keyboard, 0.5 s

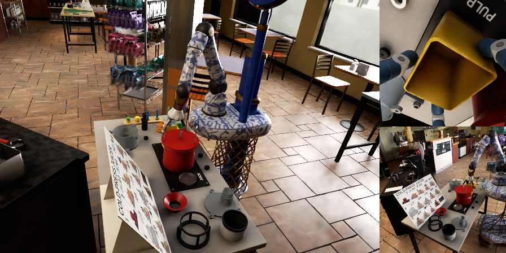R -35 760 1268, -18 98 1, 34 8 -94, 86, tips 0 -41 146, 52 21 147, -52 21 146. Base. Camera 878, 4 50 87, 100 -9 0

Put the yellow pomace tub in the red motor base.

> r60 z23 thumb 0 -19 0 index 8 10 0 middle -9 9 0
